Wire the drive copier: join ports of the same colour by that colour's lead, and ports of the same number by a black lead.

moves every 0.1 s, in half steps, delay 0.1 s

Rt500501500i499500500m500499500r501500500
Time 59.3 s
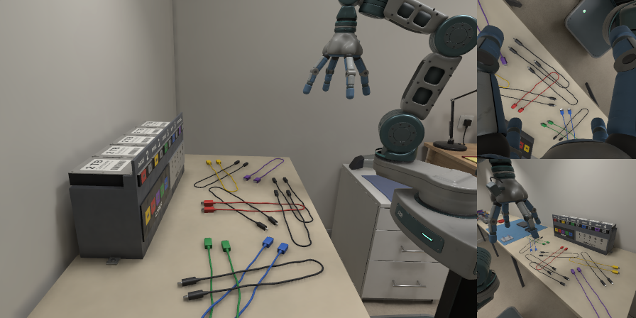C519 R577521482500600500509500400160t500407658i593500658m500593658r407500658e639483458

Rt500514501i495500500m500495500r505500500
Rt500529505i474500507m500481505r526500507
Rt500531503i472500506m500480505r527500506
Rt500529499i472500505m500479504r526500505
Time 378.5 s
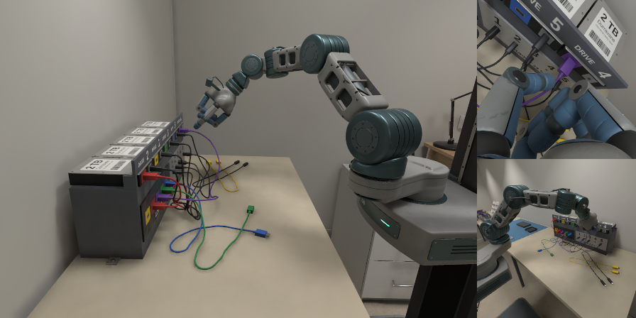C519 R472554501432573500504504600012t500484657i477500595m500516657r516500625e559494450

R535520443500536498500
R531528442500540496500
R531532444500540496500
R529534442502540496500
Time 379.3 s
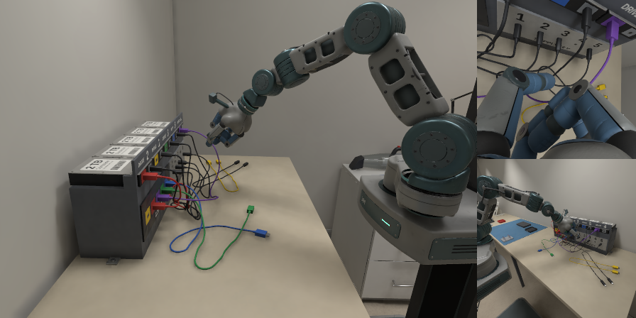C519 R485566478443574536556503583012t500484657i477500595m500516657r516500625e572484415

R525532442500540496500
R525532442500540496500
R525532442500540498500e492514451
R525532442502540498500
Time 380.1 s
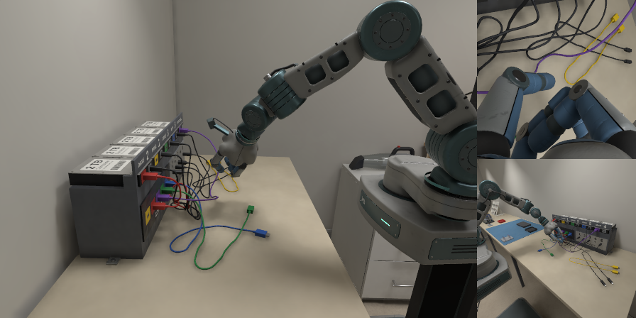C519 R497579455473575560592502538012t500484657i477500595m500516657r516500625e567488395

R525534446498540496500
R523532446498540498500
R523532448500540498500
R525532448500538498500
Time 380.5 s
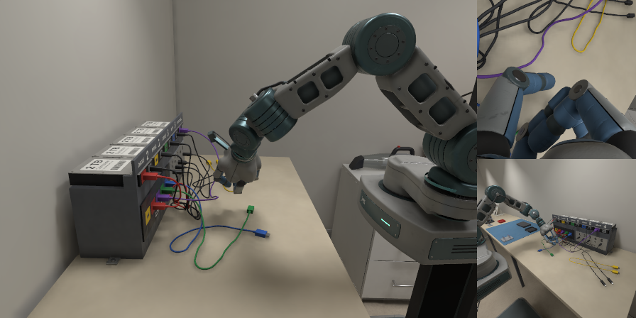C519 R503586443493576565599501510012t500484657i477500595m500516657r516500625e560495387

R524532450498538498500
R522528452498536498500
R517522463500530498500
R512516475500520498500
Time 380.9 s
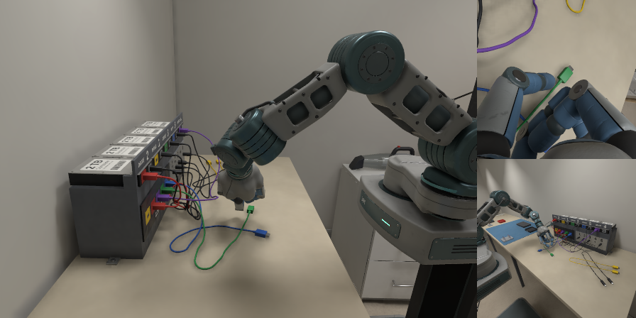C519 R508592433510576564599500485012t500484657i477500595m500516657r516500625e553502382

R507508487498510500500
R502504496498504500500
hold
hold
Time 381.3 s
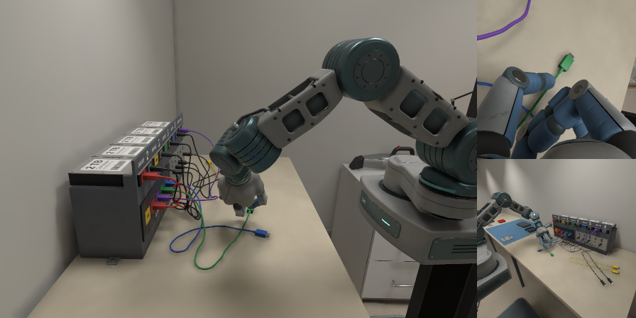C519 R509593432513577563598500479012t500484657i477500595m500516657r516500625e552503381

Rt500504500m500496500
hold
hold
hold
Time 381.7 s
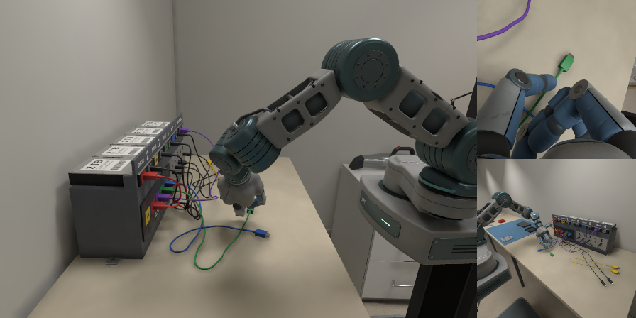C519 R509593432513577563598500480005t500488657i477500595m500512657r516500625e552503381

hold
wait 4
R508514519
R515528535
R516536542
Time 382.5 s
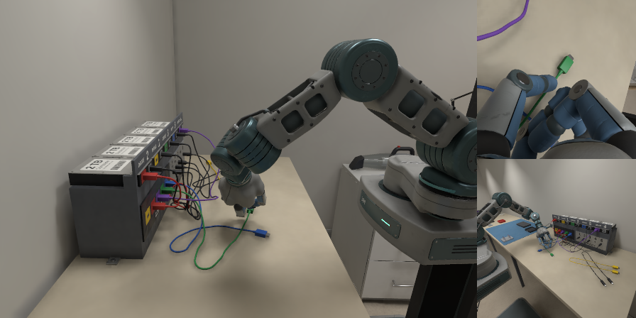C519 R511596435513577563598500480005t500488657i477500595m500512657r516500625e552503383

R513538533
R510536523
R505530514
R503518508e502514504
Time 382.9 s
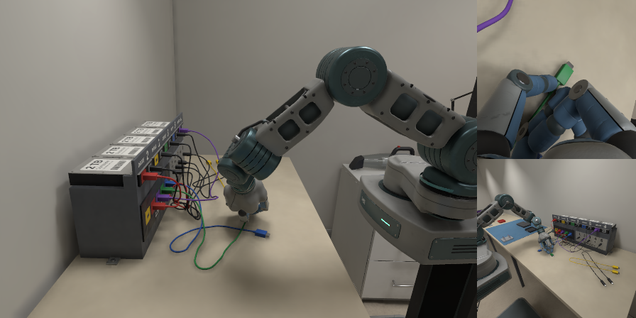C519 R513603441513577563598500480004t500488657i477500595m500511657r516500625e550506386

hold
R500506502500500500500t500499501m500501501
Rt500499502m500502502
Rt500509497m500489494
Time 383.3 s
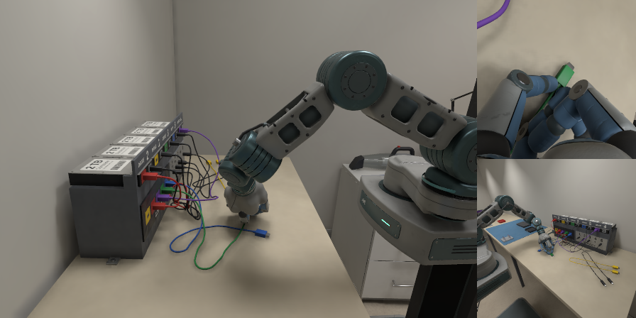C519 R513603441513576563598500479003t500489657i477500595m500511657r516500625e551507386

Rt500519489m500480487
hold
hold
hold
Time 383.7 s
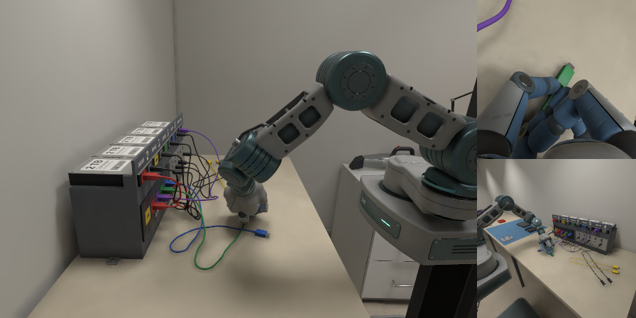C519 R512603441513576563598501480000t500492656i477500595m500510656r516500625e551507386

hold
Rt500516490
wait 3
R502482496
R501458492
R499448490
R499458488
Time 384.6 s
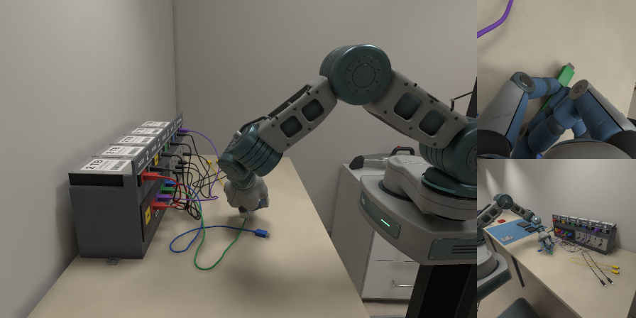C519 R513597440513577563598500480000t500492656i477500595m500511656r516500625e553503385

R497476492
hold
hold
R500500500
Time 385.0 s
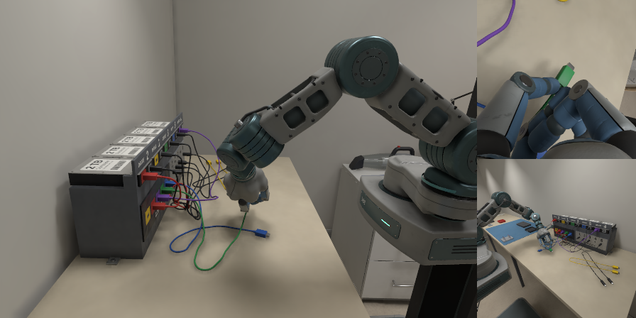C519 R512594439513577563598500479000t500492656i477500595m500511656r516500625e554502385

R500498500
R493480509500490500500
R484458523500478500500
R479442532502470502500
R477434536502464502500
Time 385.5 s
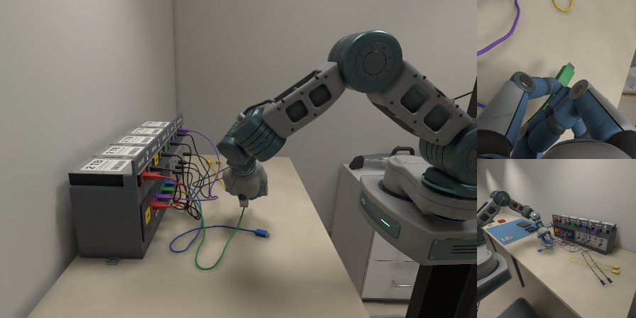C519 R510588442506576564599500490000t500493656i477500595m500511656r516500625e558496386

R475436534502462500500
R475440530502462500500
R476446526502462502500
R476450522502460502500
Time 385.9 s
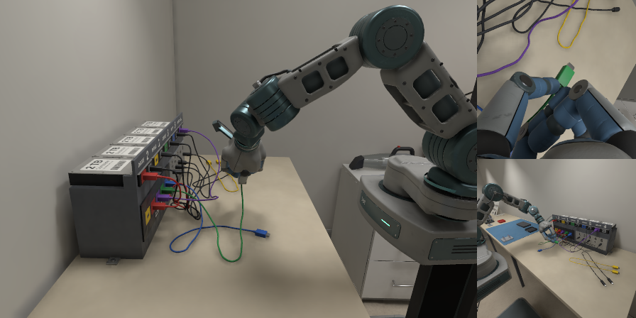C519 R504574449488576564598501518000t500493656i477500595m500511656r516500625e568487390

R476456520502460502500
R477462516500462502500
R479468510500462502500
R481474506500462502500
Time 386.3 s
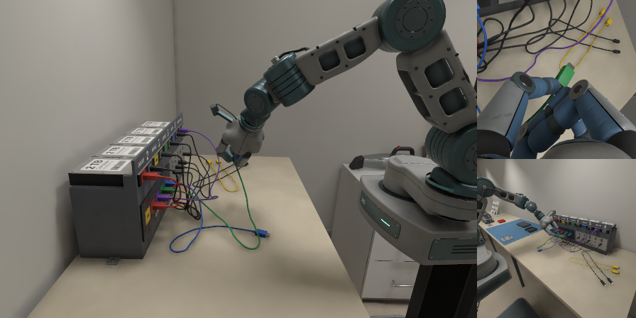C519 R498565452469575559589502545000t500493656i477500595m500511656r516500625e576481394

R482480502500462502500
R480484500500460502500
R480486500500460504500
R482488498500462504500
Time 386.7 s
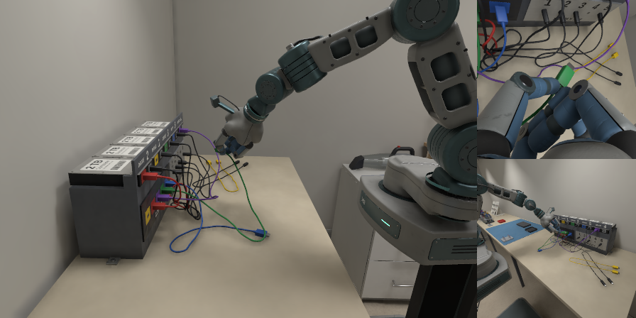C519 R494561452453574548573502569000t500493656i477500595m500511656r516500625e582478397

R482490496500462502500e518498520
R480490496500462502500e512502523
R480490498500460502500e506502527
R480492498498460502500
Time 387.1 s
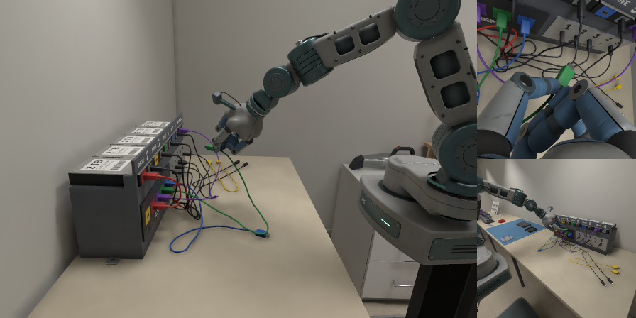C519 R489559451440573533550503586000t500493656i477500595m500511656r516500625e585478401

R480492498498462502500
R478490498498462502500
R478492498500460502500
R474492500500460502500
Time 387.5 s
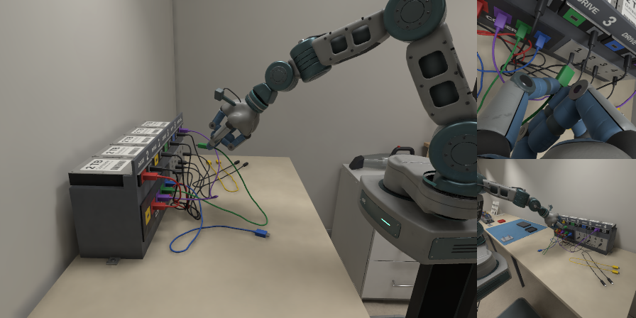C519 R485557450433573514524504597000t500493656i477500595m500511657r516500625e583479408

R458496498498466502500
R438500501498474502500
R434504502498484502500
R444504503498492502500
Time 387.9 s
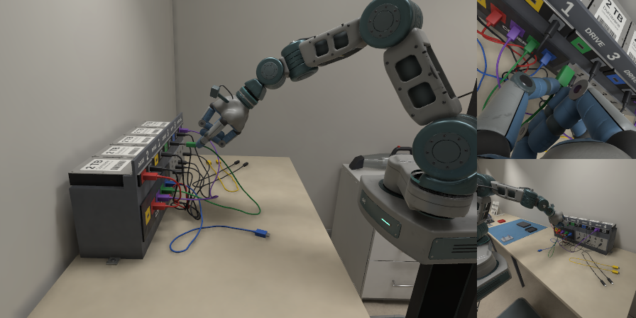C519 R474556450431572498501504600000t500493656i477500595m500511657r516500625e572484416

R466502501
hold
hold
hold
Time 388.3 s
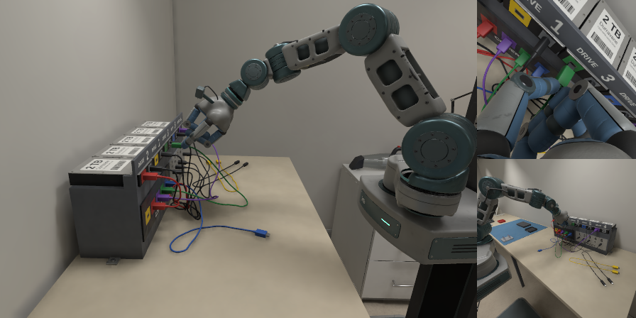C519 R468557450430572496499505600000t500493656i477500595m500511657r516500625e569485417

R496506504504500498500
R490510505506498497500
R486510503
R488510505
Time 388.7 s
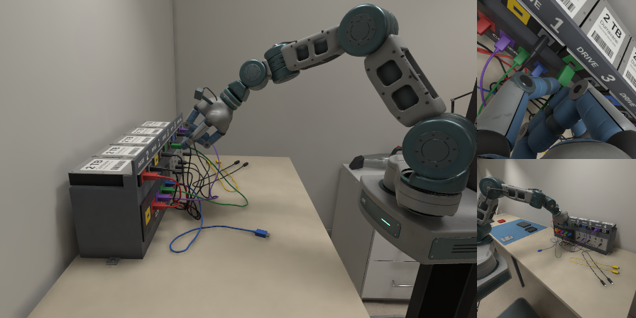C519 R467558450431573497498502600000t500493656i477500595m500511657r516500625e567486418

R494506503
hold
hold
hold
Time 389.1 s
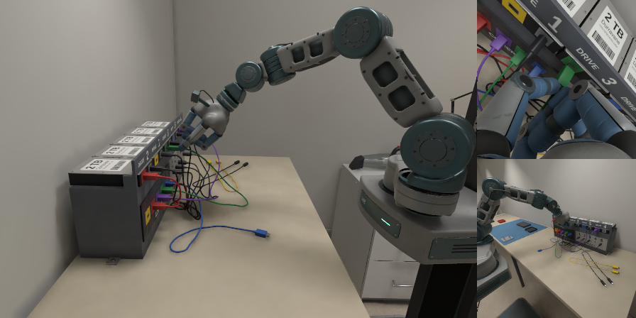C519 R466559451431573497499502600000t500493656i477500595m500511657r516500625e566487418

R498498498
R494496497
R488496497
R482498496e492514501
